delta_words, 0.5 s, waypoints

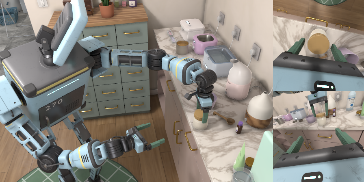R 32 861 806, 87 10 49, 49 -1 -87, 110. L 269 854 914, 0 100 0, -7 0 100, 90. Camera 1792, -4 60 80, 100 6 0

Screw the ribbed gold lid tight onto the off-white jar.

R right 0 L left 4 up 35 away 2 tipaway 0
